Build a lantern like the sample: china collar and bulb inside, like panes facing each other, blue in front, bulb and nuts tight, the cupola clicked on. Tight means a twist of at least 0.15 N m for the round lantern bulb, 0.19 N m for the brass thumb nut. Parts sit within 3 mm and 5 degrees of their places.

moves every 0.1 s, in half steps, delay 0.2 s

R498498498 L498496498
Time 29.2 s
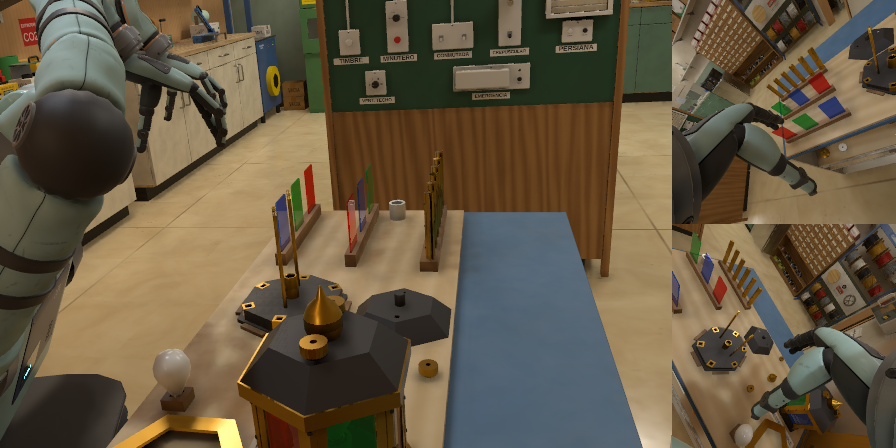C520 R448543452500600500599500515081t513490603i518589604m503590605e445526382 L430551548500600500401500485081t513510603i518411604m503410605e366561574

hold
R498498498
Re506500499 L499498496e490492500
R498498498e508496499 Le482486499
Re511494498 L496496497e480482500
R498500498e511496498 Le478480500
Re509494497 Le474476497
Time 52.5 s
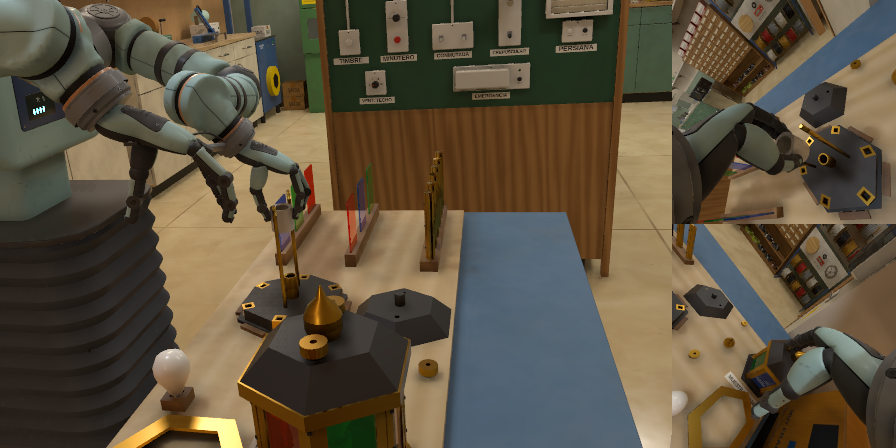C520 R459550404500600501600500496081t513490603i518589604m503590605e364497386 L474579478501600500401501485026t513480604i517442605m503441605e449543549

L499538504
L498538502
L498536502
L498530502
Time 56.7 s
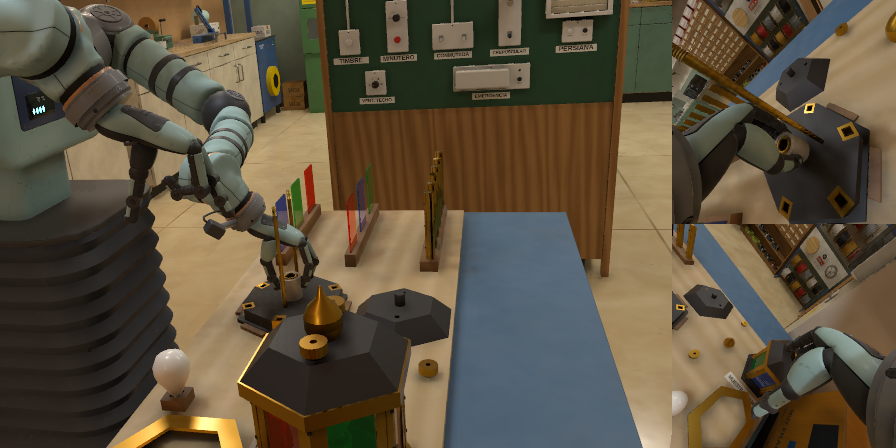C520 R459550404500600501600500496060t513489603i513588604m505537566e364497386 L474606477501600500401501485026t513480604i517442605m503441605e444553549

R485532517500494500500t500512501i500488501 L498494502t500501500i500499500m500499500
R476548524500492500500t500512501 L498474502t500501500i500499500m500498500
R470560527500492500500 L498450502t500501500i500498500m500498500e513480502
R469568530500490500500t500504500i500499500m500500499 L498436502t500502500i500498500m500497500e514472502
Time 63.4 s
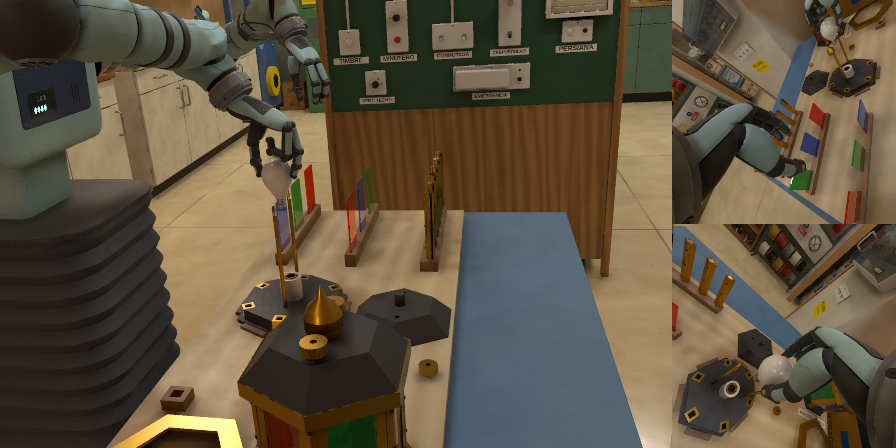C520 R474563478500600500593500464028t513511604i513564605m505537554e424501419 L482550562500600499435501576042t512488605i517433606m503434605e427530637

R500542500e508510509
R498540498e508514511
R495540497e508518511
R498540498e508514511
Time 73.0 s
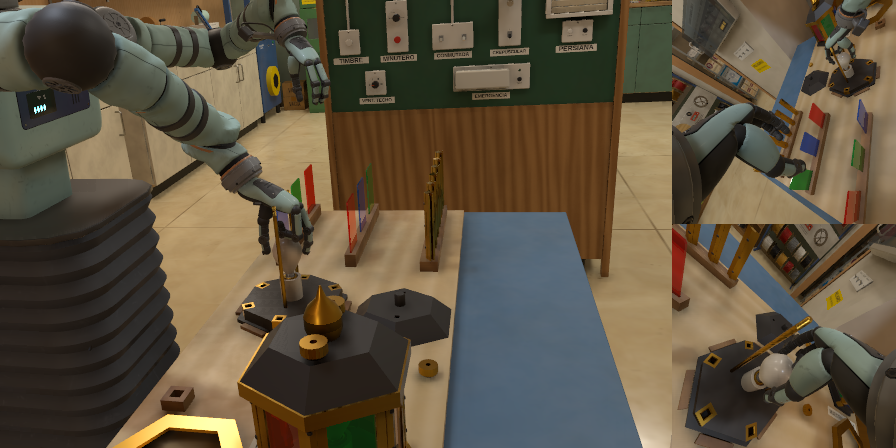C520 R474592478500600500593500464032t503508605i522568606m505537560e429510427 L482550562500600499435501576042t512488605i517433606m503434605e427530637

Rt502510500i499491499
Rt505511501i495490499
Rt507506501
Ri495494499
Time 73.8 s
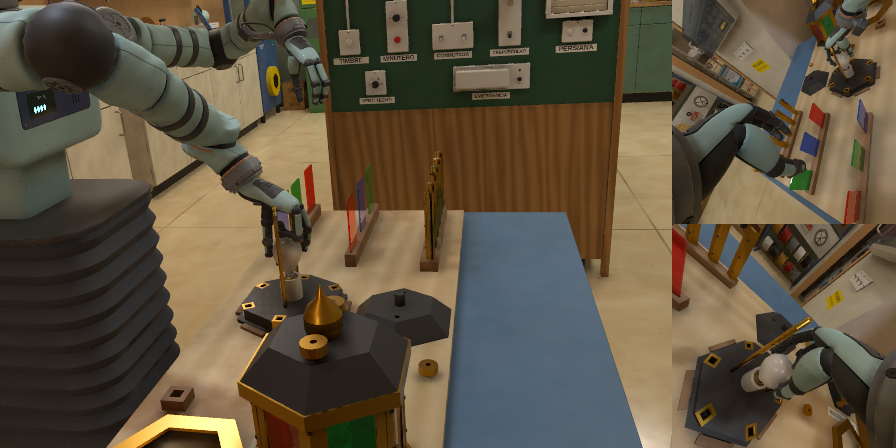C520 R474592478500600500593500464020t499517605i527561606m505537560e429510427 L482550562500600499435501576042t512488605i517433606m503434605e427530637

Rt511506499i492494498
Rt510506499i492493499
Rt509507499
Rt504498500i496500500
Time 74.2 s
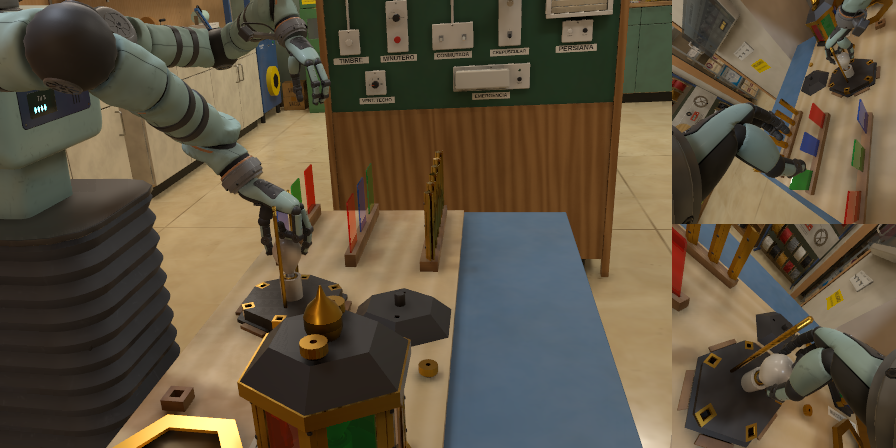C520 R474592478500600500593500464026t508513605i518565605m505537560e429510427 L482550562500600499435501576042t512488605i517433606m503434605e427530637

Rt501496500i498503500
Rt500495500i499504500
Rt496496500i503502500
Rt490499500i511500500
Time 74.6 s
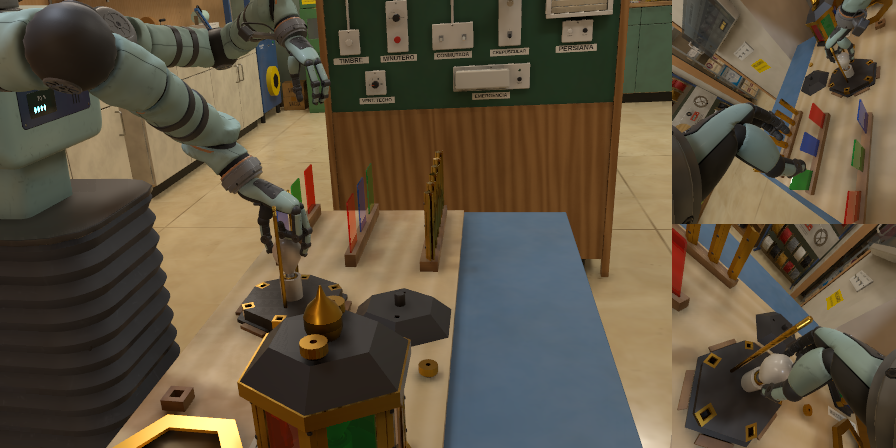C520 R474592478500600500593500464030t513510605i512568605m505537560e429510427 L482550562500600499435501576042t512488605i517433606m503434605e427530637

Rt484503500i516496500
Rt484506499i516494500
R498498498t491508500i509493500
Rt498510500i501491499
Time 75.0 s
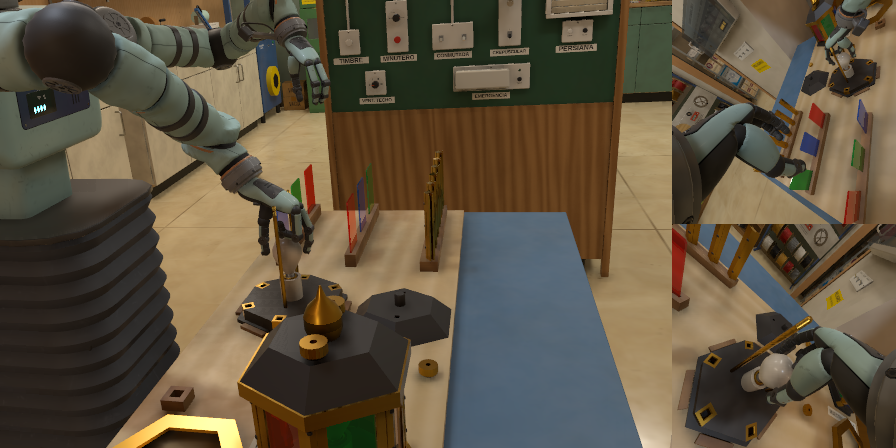C520 R474592478500600500593500464031t500509605i525567606m505537560e429510427 L482550562500600499435501576042t512488605i517433606m503434605e427530637

Rt505511501i496490499
Rt506510501i495491499
Rt507506501i495493499
Rt507505500i494494499
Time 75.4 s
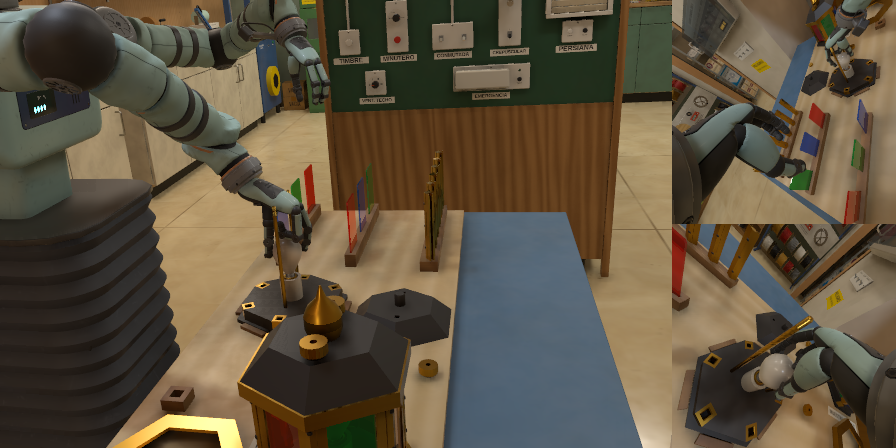C520 R474592478500600500593500464018t496518605i530559605m505537560e429510427 L482550562500600499435501576042t512488605i517433606m503434605e427530637

Rt509504500i493495499
Rt510504499i492495498
Rt511504499i492495498
Rt511505499i491494498
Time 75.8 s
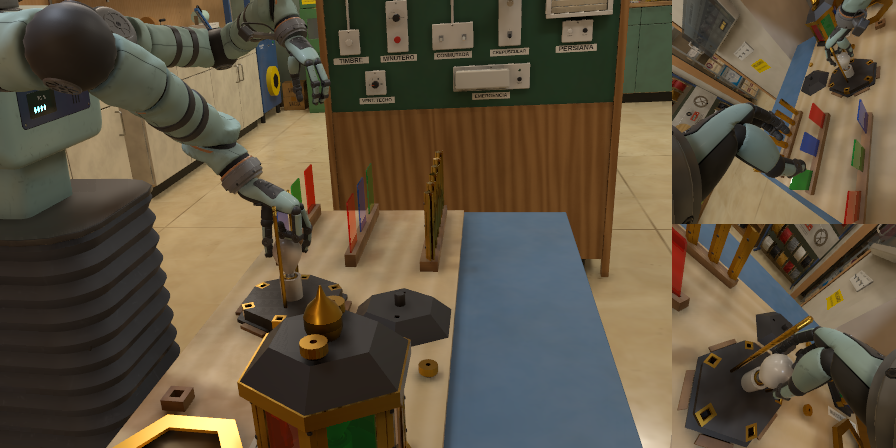C520 R474592478500600500593500464021t500516605i526562606m505537560e429510427 L482550562500600499435501576042t512488605i517433606m503434605e427530637

Rt511506499i492493499
Rt509507499i493492499
Rt507508499
Rt502497500i497501500
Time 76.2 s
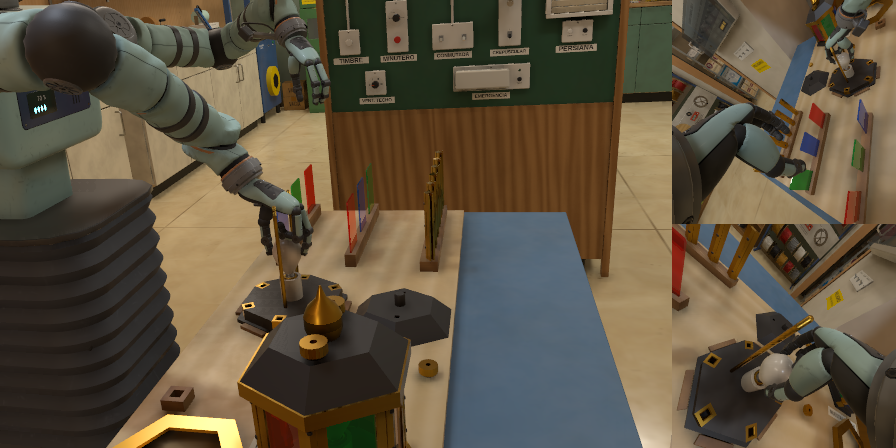C520 R474593478500600500593500464026t510513605i516565605m505537560e429510427 L482550562500600499435501576042t512488605i517433606m503434605e427530637

Rt501494500i499504500
Rt498495500i501504500
Rt492498500i508501500
Rt485502500i514498500
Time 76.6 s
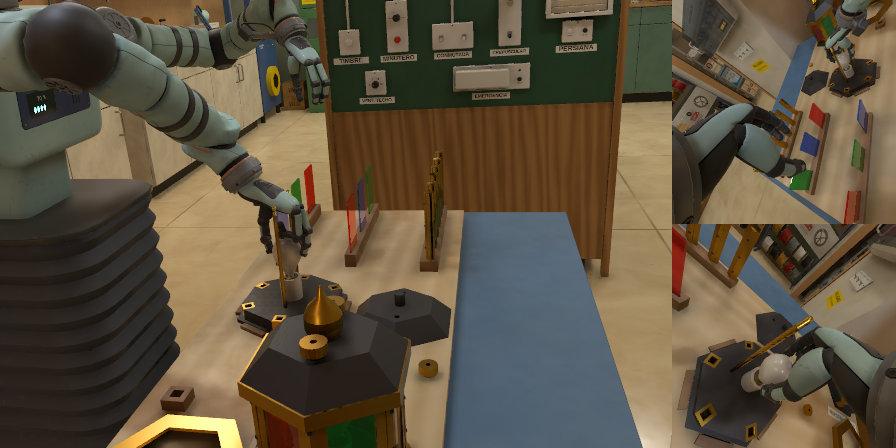C520 R474592478500600500593500464031t513509605i512568605m505537560e429510427 L482550562500600499435501576042t512488605i517433606m503434605e427530637

Rt483506499i517494500
Rt488507499i512493500
Rt496508500i504492500
Rt503510501i498491499
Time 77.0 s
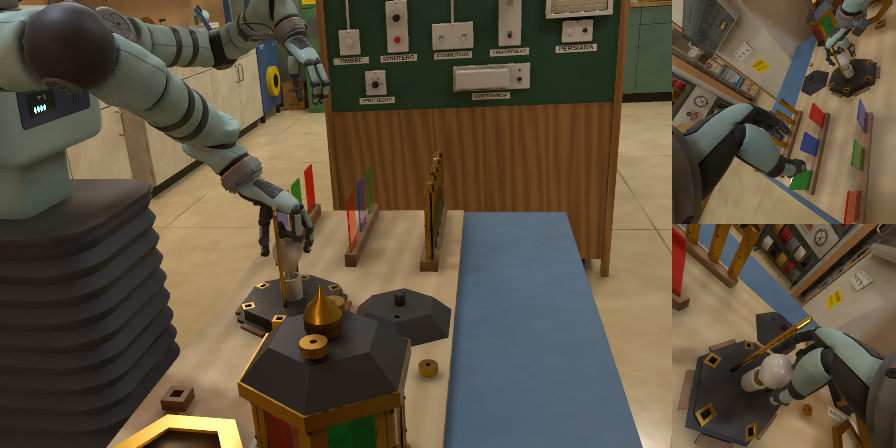C520 R474592478500600500593500464028t497511604i529566605m505537560e429510427 L482550562500600499435501576042t512488605i517433606m503434605e427530637

Rt506511501i495490499
Rt507507501i495493499
Rt507505501i495494499
Rt508504500i494495498
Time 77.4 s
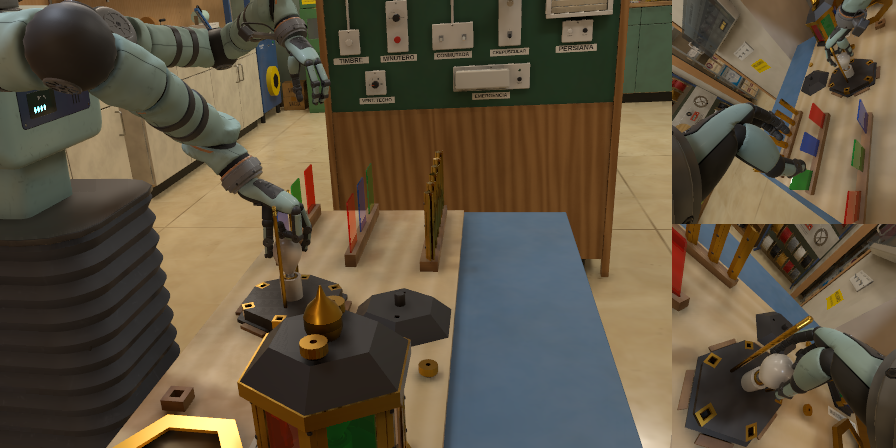C520 R474592478500600500593500464018t496518605i530559605m505537560e429510427 L482550562500600499435501576042t512488605i517433606m503434605e427530637

Rt509504500i492495499
Rt510504499i491495498
Rt511505499i491494499
Rt511506499i492493499
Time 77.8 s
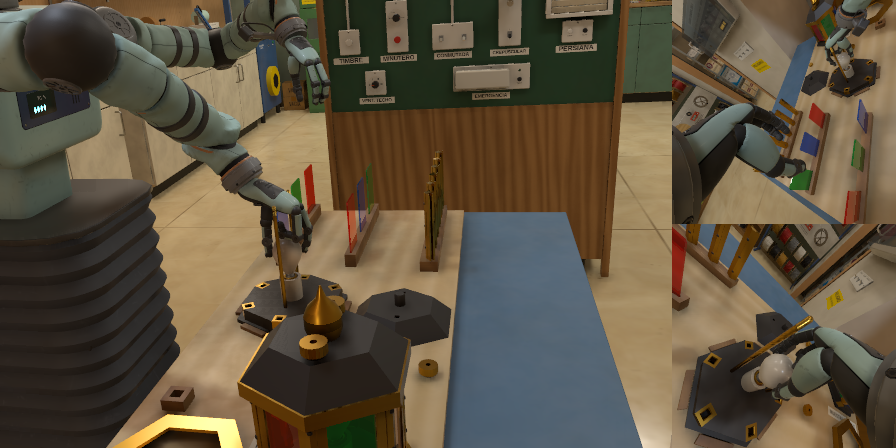C520 R474592478500600500593500464022t501515605i525562605m505537560e429510427 L482550562500600499435501576042t512488605i517433606m503434605e427530637

Rt510507499i493493499
Rt508507499i494492499
Rt503498500i496500500
Rt501495500i498503500
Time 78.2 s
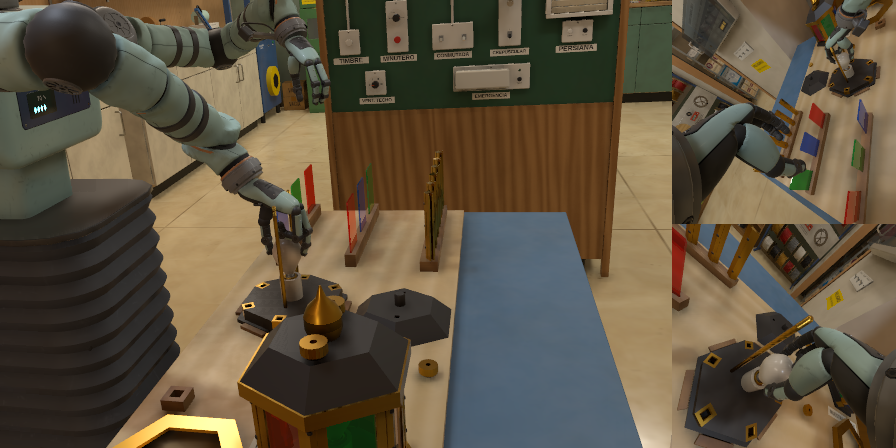C520 R474593478500600500593500464026t511513605i515565606m505537560e429510427 L482550562500600499435501576042t512488605i517433606m503434605e427530637

Rt500495500i500504500
Rt495496500i505502500
R498498498t488500500i512499500
Rt483504500i517495500
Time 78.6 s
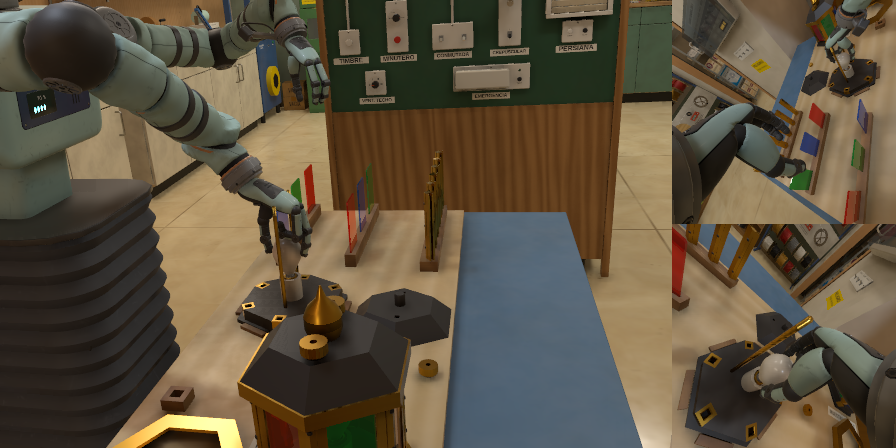C520 R474592478500600500593500464032t513509605i512569606m505537560e429510427 L482550562500600499435501576042t512488605i517433606m503434605e427530637

Rt485507499i515494500
Rt493508499i508493499
Rt501510500i500491499
Rt505511501i495490499
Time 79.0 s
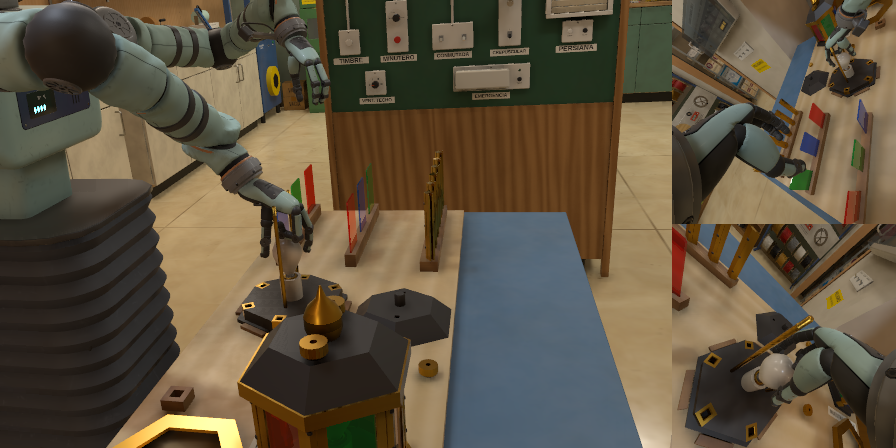C520 R474593478500600500593500464026t495512604i531564606m505537560e429510427 L482550562500600499435501576042t512488605i517433606m503434605e427530637

Rt507507501i495492499
Ri495494499
Rt507505500i494494499
Rt509504500i493495499
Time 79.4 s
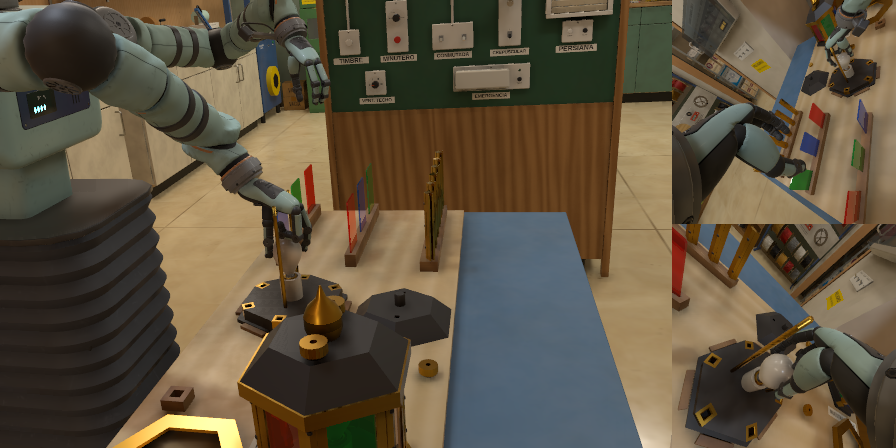C520 R474592478500600500593500464018t497518605i530559605m505537560e429510427 L482550562500600499435501576042t512488605i517433606m503434605e427530637

Rt510504500i492495499
Rt511504499i491495498
Rt511505499i491494498
Rt511506499i492493499
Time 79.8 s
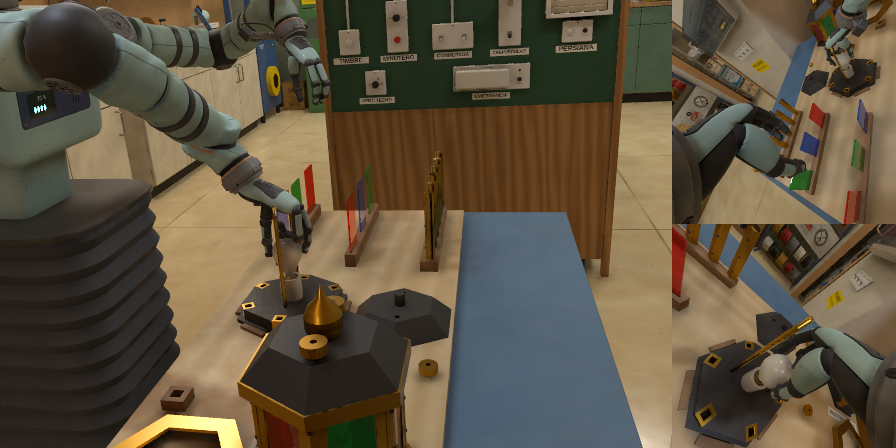C520 R474593478500600500593500464023t502515605i524563606m505537560e429510427 L482550562500600499435501576042t512488605i517433606m503434605e427530637

Rt509507499i494492499
Rt504499500i495500500
Rt502496500i498502500
Rt500495500i499504500
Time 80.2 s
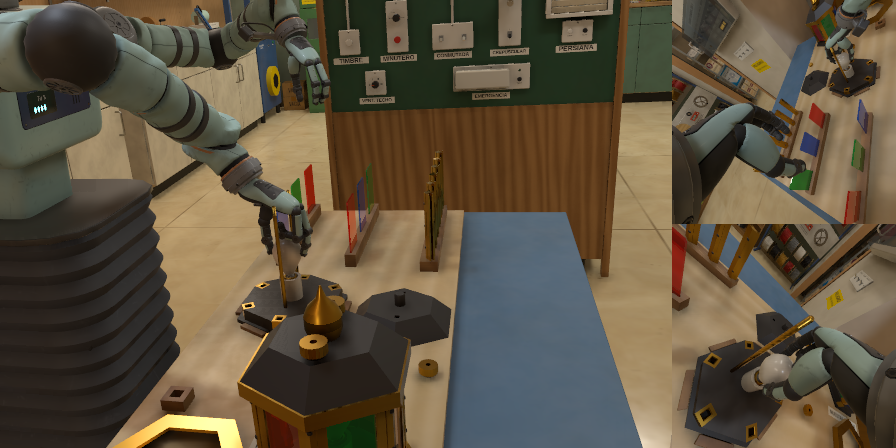C520 R474593478500600500593500464027t513513605i514566605m505537560e429510427 L482550562500600499435501576042t512488605i517433606m503434605e427530637

Rt497496500i502503500
Rt491499500i509500500
Rt484503500i515497500
Rt483506499i516494500
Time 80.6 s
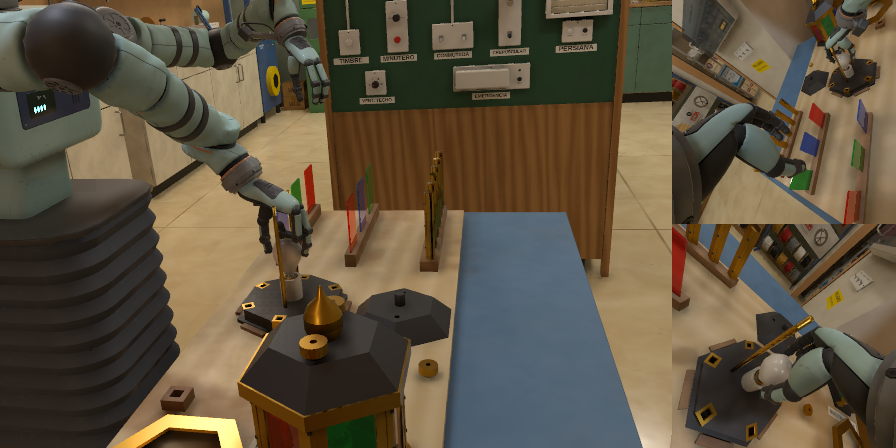C520 R474592478500600500593500464033t512508605i514569606m505537560e429510427 L482550562500600499435501576042t512488605i517433606m503434605e427530637

Rt489508499i510493499
Rt498509500i503492499
Rt504510501i497490499
Rt506510500i495490499
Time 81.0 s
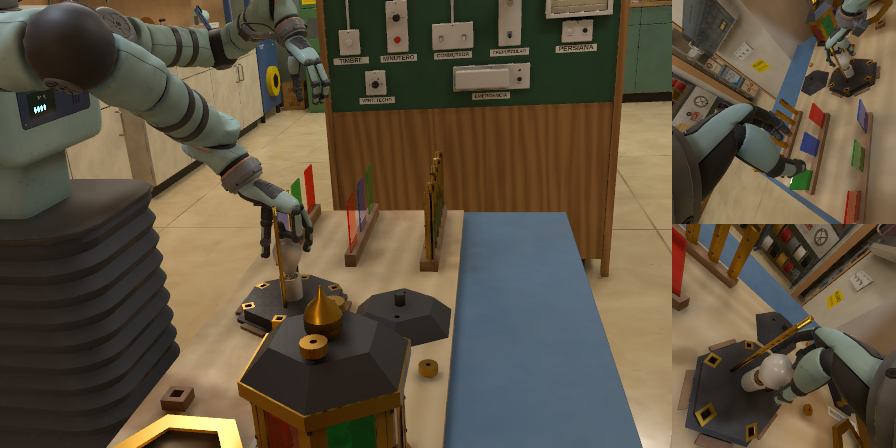C520 R474593478500600500593500464024t494514604i531563605m505537560e429510427 L482550562500600499435501576042t512488605i517433606m503434605e427530637

Rt506506500i495493499
Rt507505500i495494499
Rt508504500i493495499
Rt510504500i493495499
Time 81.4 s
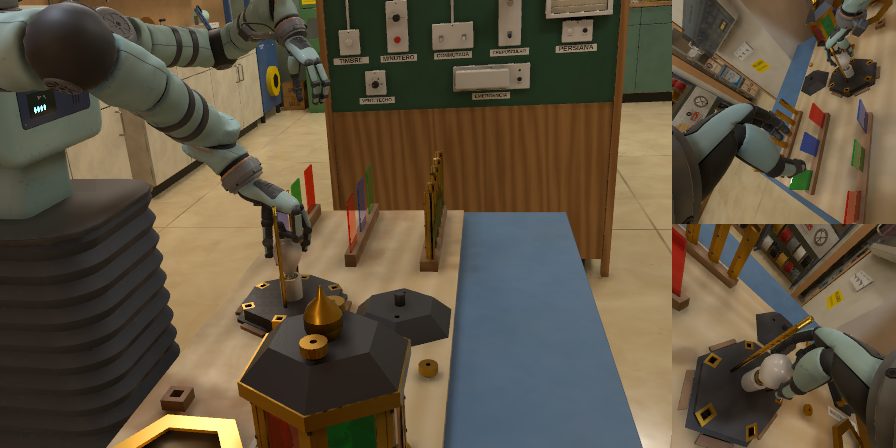C520 R474593478500600500593500464018t497518605i529559605m505537560e429510427 L482550562500600499435501576042t512488605i517433606m503434605e427530637

Rt511504500i492495499
Rt511505499i491494498
Rt511506499i491494498
Rt510507499i493493499
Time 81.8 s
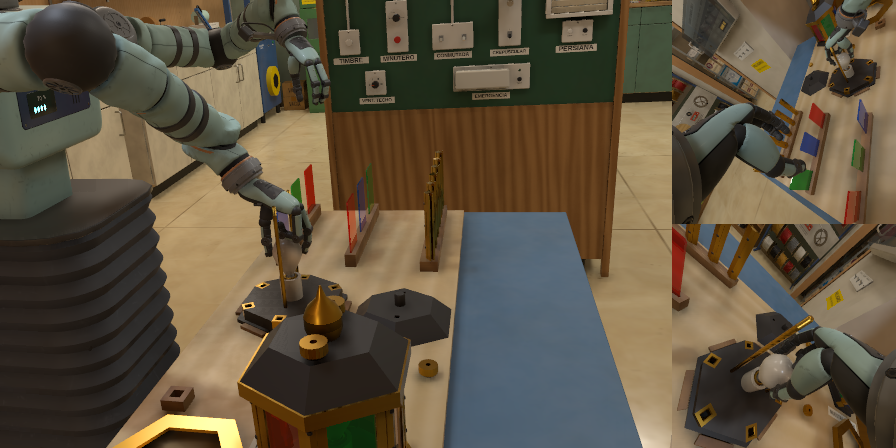C520 R474593478500600500593500464024t504514605i522563606m505537560e429510427 L482550562500600499435501576042t512488605i517433606m503434605e427530637

Ri495492499
Rt503498500i497501500
Rt501495500i498504500
Rt500495500i501504500
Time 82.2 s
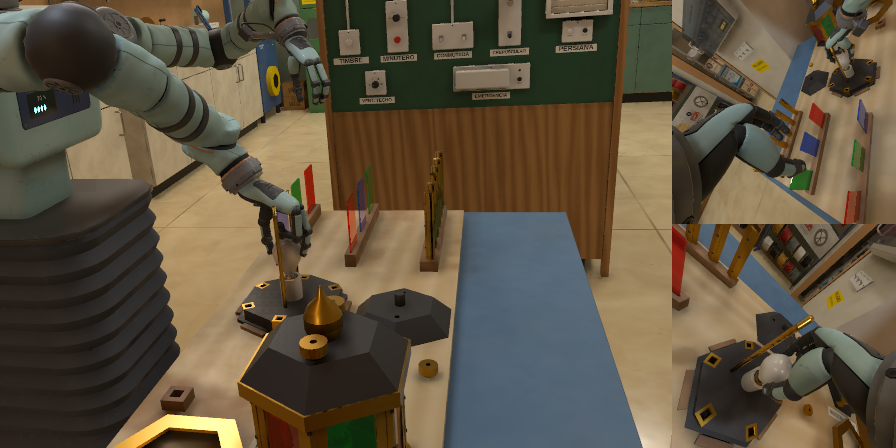C520 R474593478500600500593500464026t513513605i513566605m505537560e429510427 L482550562500600499435501576042t512488605i517433606m503434605e427530637

R498498498t494497500i506502500
Rt487501500i513498500
Rt483505500i517495500
Rt486507499i513493500
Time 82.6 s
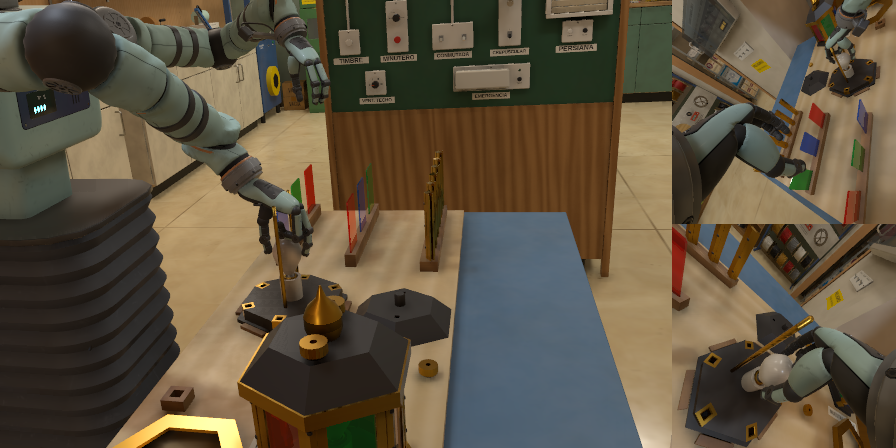C520 R474593478500600500593500464033t510508605i516569605m505537560e429510427 L482550562500600499435501576042t512488605i517433606m503434605e427530637

Rt494508500i506492500
Rt501510500i498491499
Rt505511501i495490499
Rt507507501
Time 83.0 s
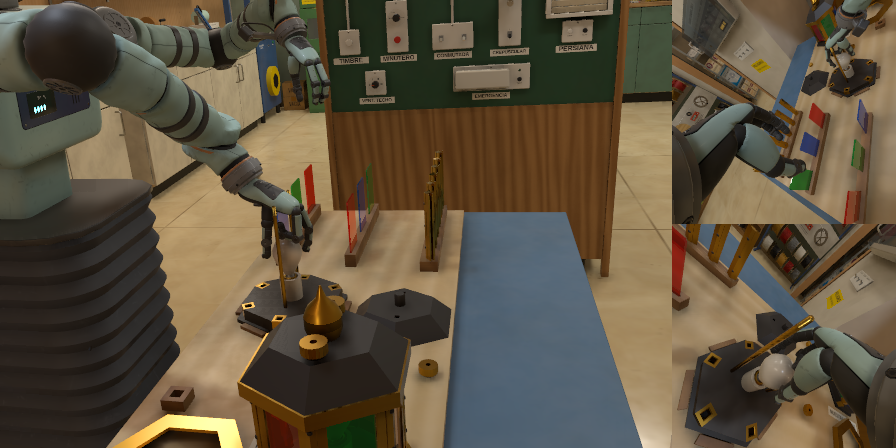C520 R474593478500600500593500464022t495515605i531561605m505537560e429510427 L482550562500600499435501576042t512488605i517433606m503434605e427530637

Ri495494499
Rt508504500i494494498
Rt509504500i493495499
Rt511504499i492495498
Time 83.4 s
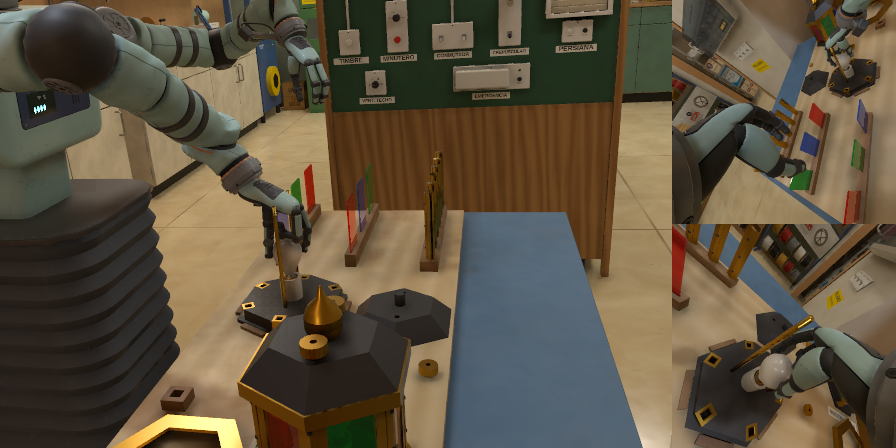C520 R474593478500600500593500464019t497517605i528560605m505537560e429510427 L482550562500600499435501576042t512488605i517433606m503434605e427530637

Rt511505499i491495499
Rt511506499i491494499
Rt510507499i492493499
Rt508507499i494492499
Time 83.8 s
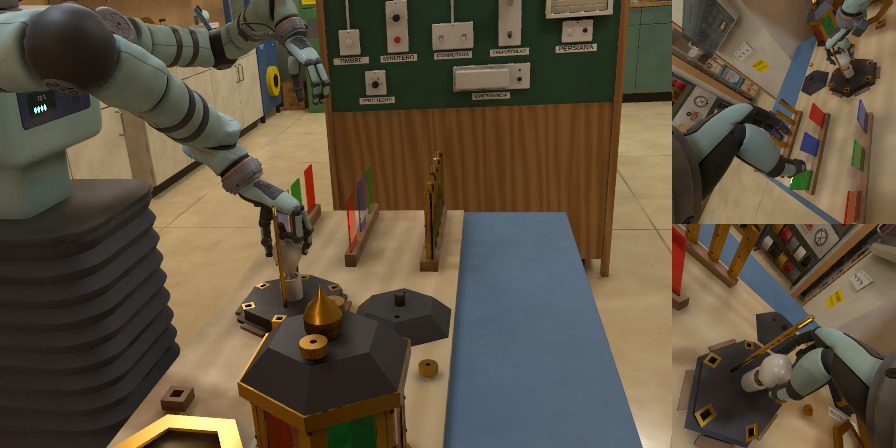C520 R474593478500600500593500464025t505514605i520564605m505537560e429510427 L482550562500600499435501576042t512488605i517433606m503434605e427530637

Rt504499500i496500500
Rt502496500i498503500
Rt501495500i500504500
Rt497496500i504503500
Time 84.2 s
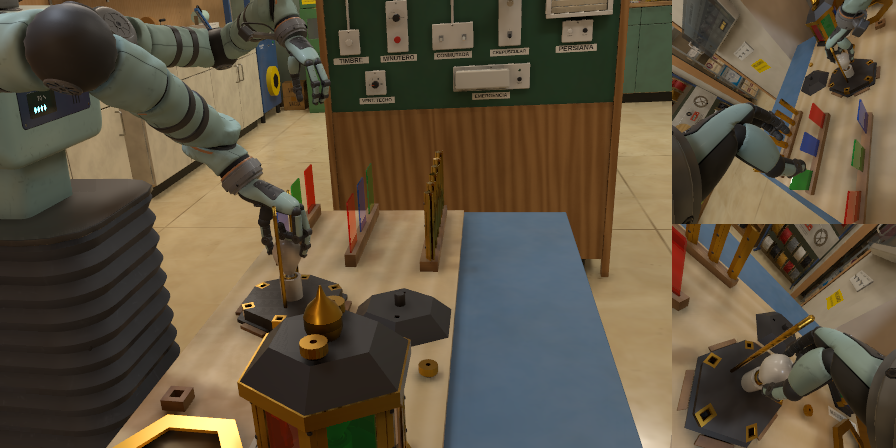C520 R474593478500600500593500464028t513512605i512566606m505537560e430510427 L482550562500600499435501576042t512488605i517433606m503434605e427530637

Rt489499500i510500500
Rt483503500i516496500
Rt484507499i516493500
Rt491508499i509493499
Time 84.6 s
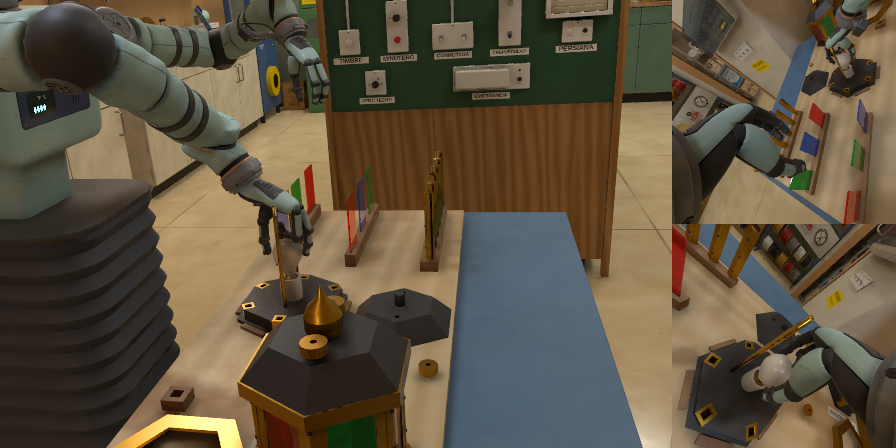C520 R474593478500600500593500464033t506508605i519569606m505537560e429510427 L482550562500600499435501576042t512488605i517433606m503434605e427530637

Rt499510500i501491499
Rt504510501i496490499
Rt506510500i495491499
Rt507506501i495493499
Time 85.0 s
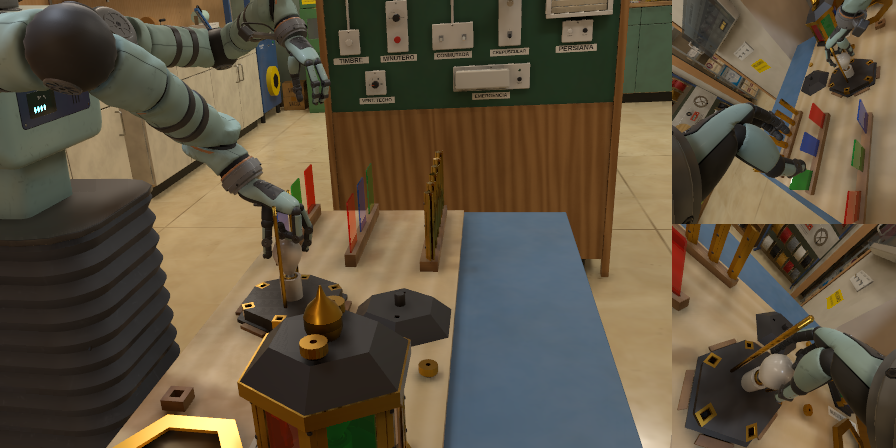C520 R474593478500600500593500464019t495517605i530560605m505537560e429510427 L482550562500600499435501576042t512488605i517433606m503434605e427530637

Rt507505500i494494499
Rt509504500i493495499
Rt510504500i492495499
Rt511504499i491495498
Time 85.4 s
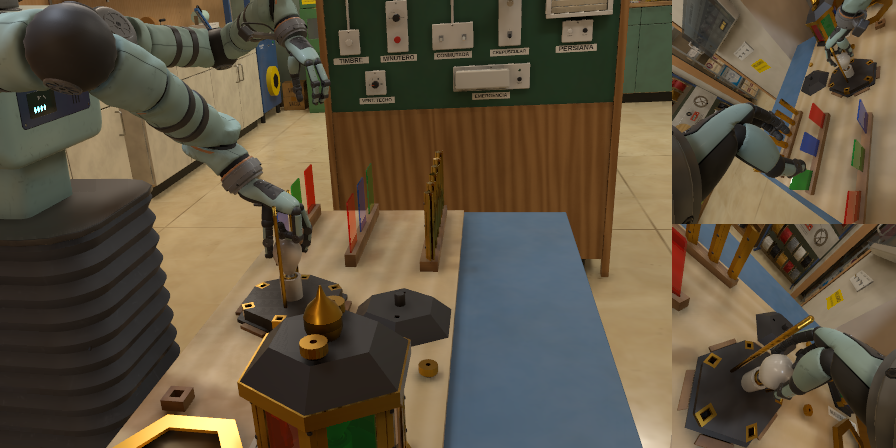C520 R474593478500600500593500464019t498517605i528560605m505537560e429510427 L482550562500600499435501576042t512488605i517433606m503434605e427530637

Rt511505499i491494498
Rt511506499i492493499
Rt509507499i493492499
Rt507508499
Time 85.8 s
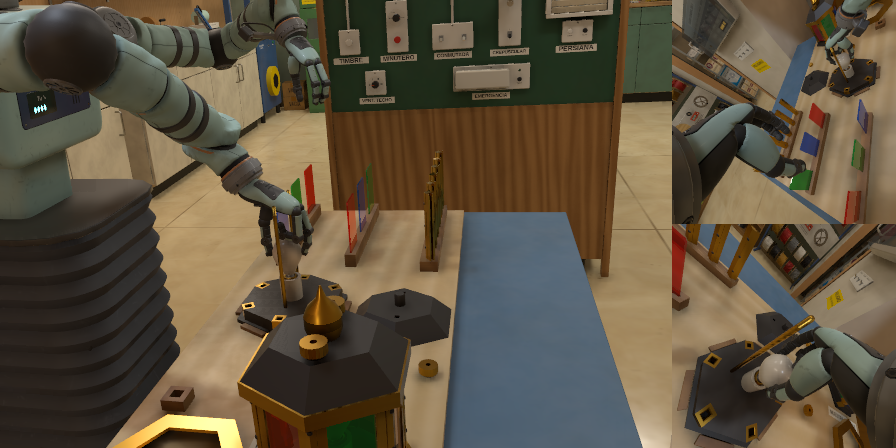C520 R474593478500600500593500464026t507513605i518564605m505537560e429510427 L482550562500600499435501576042t512488605i517433606m503434605e427530637

Rt502497500i497502500
Rt500495500i499504500
Rt498495500i502504500
Rt492498500i508501500
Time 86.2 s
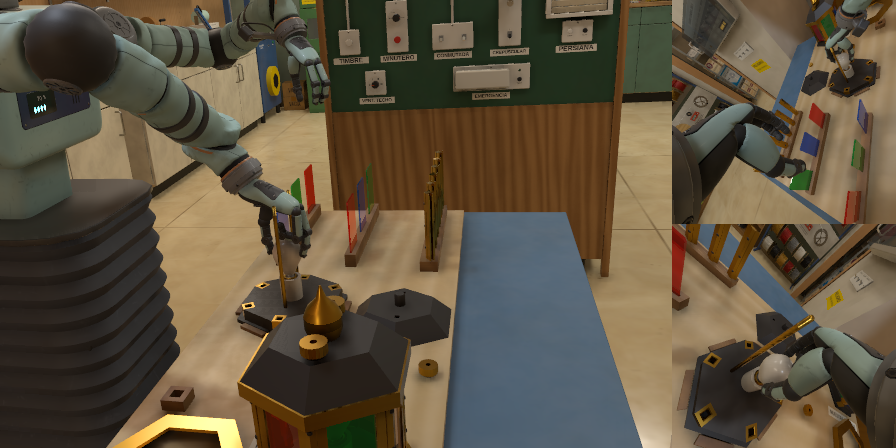C520 R474593478500600500593500464029t513511605i512567605m505537560e429510427 L482550562500600499435501576042t512488605i517433606m503434605e427530637

R498498498t486502500i515498500
Rt483506500i517494500
Rt488507499i512493499
Rt496509500i504492500
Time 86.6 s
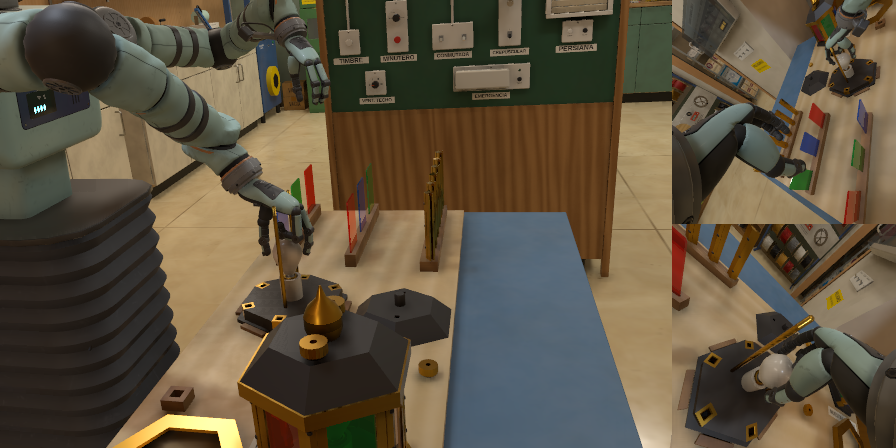C520 R474593478500600500593500464032t503509605i523568606m505537560e429510427 L482550562500600499435501576042t512488605i517433606m503434605e427530637

Rt502510500i497491499
Rt506510501i495490499
Rt507506501i495493499
Ri495494499
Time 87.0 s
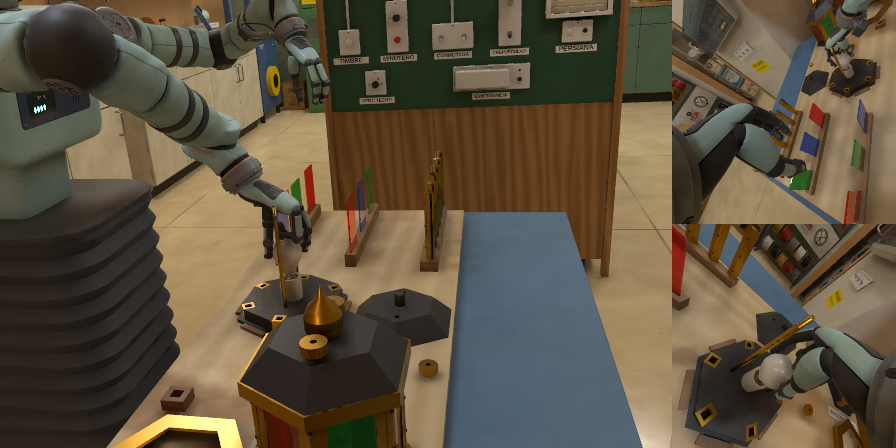C520 R474593478500600500593500464018t496518605i530559605m505537560e430510427 L482550562500600499435501576042t512488605i517433606m503434605e427530637

Rt508504500i494495499
Rt509504500i492495499
Rt511504499i492495498
Rt511505499i491494498
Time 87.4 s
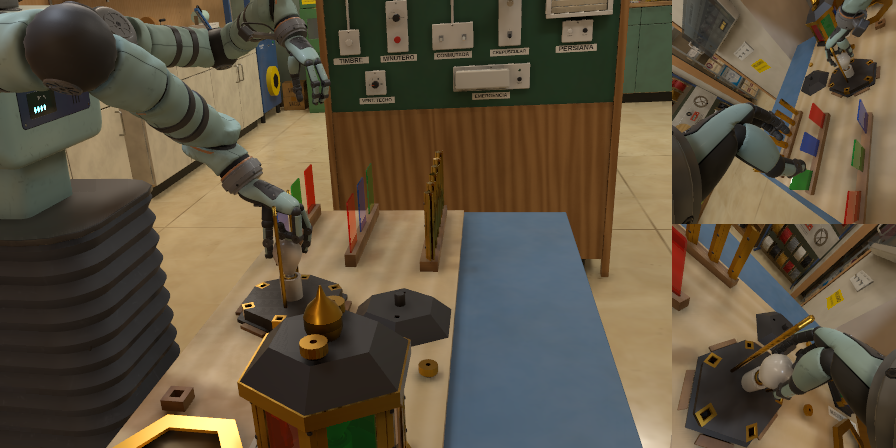C520 R474593478500600500593500464020t499517605i527561606m505537560e429510427 L482550562500600499435501576042t512488605i517433606m503434605e427530637

Rt511506499i492494499
Rt510507499i493493499
Rt508508499i494492499
Rt503498500i496500500
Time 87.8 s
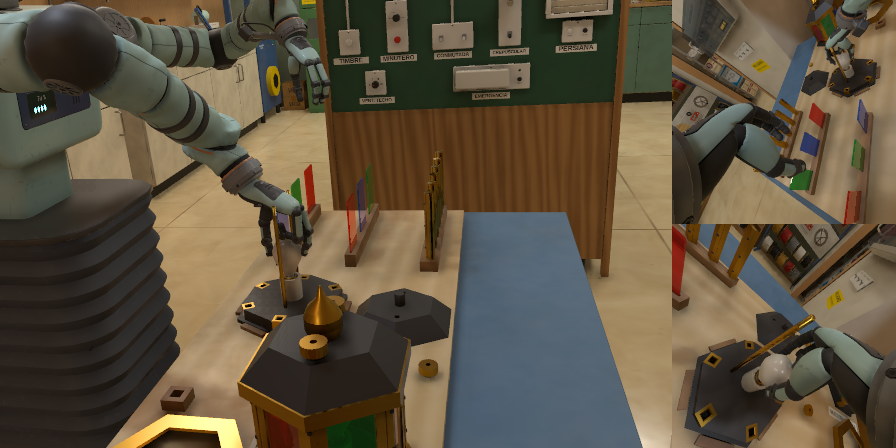C520 R474593478500600500593500464026t509513605i517565605m505537560e430510427 L482550562500600499435501576042t512488605i517433606m503434605e427530637

Rt501495500i498503500
Rt500495500i500504500
Rt495496500i505502500
Rt488500500i512499500
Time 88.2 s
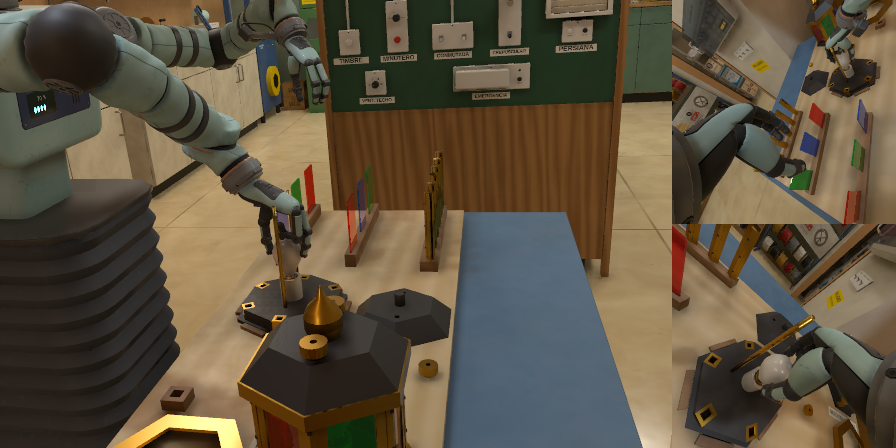C520 R474593478500600500593500464030t513510605i512568605m505537560e430510427 L482550562500600499435501576042t512488605i517433606m503434605e427530637

Rt483504500i516495500
Rt485507499i515494500
Rt493508499i508493499
Rt500510500i500491499
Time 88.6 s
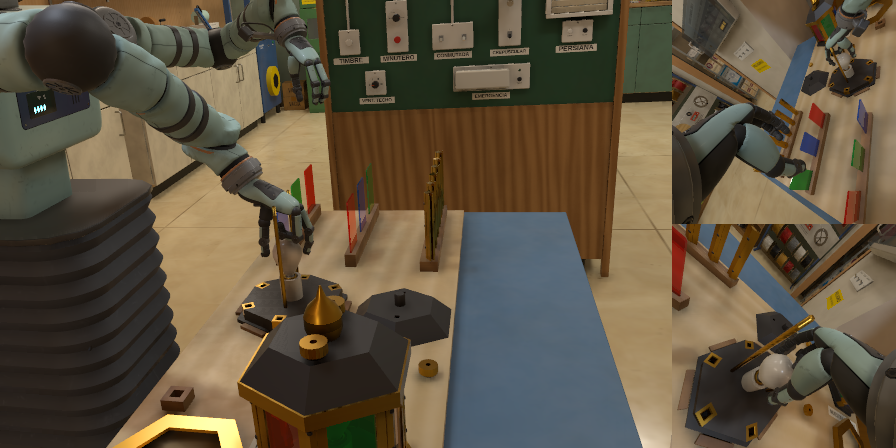C520 R474593478500600500593500464030t499510605i526566606m505537560e429510427 L482550562500600499435501576042t512488605i517433606m503434605e427530637

Rt505511501i495490499
Rt507507501i495492499
Rt507505501i495494499
Rt508505500i495494499
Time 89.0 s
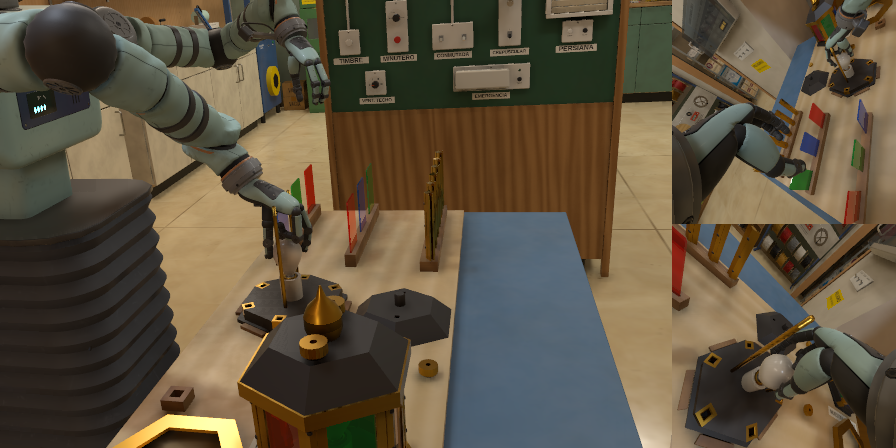C520 R474593478500600500593500464018t496518605i530559605m505537560e430510427 L482550562500600499435501576042t512488605i517433606m503434605e427530637

Rt509504500i493495499
Rt510504500i492495499
Rt511504499i491495498
Rt511505499i491494498
